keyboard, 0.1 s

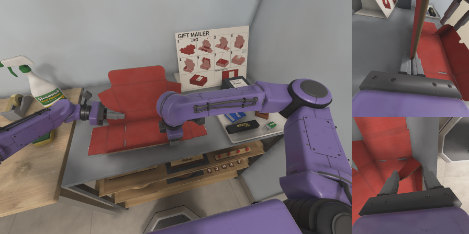R -16 477 295, -6 98 21, 22 22 -95, 62. L -245 491 409, 91 37 21, 21 5 -98, 6. Base. Head -12 51. Camera 550, 0 78 63, 100 0 0

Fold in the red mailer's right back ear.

R> d10 r3 w16 k2 j3 x6 L> x2
